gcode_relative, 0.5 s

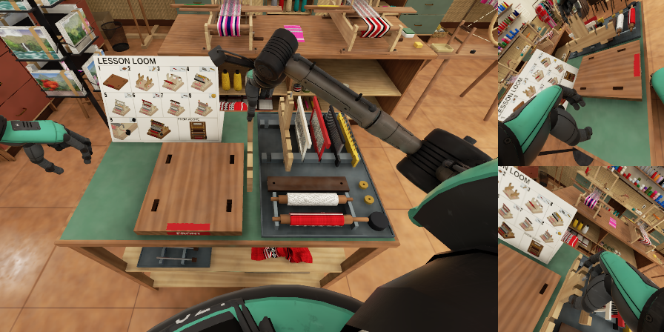R 536 -201 1056, 5 13 -99, 94 -35 0, 38, tips 15 13 124, 15 87 125, 6 45 63, -10 42 56, -22 41 51. L 543 255 1007, 0 0 -100, -32 95 0, 44, tips 15 -17 124, 24 -76 125, 6 -77 125, -10 -40 66, -21 -39 60. Base. Head -20 51. Camera 81 -27 1428, 58 -22 -79, -35 -94 1

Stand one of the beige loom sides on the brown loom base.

T1 G91 G1 X-18.7 Y109.5 Z-2.8 A0.1 B0.1 C-0.1 S22.2
T2 G91 G1 X0.0 Y0.0 Z0.0 A0.0 B0.0 C0.0 S44.8
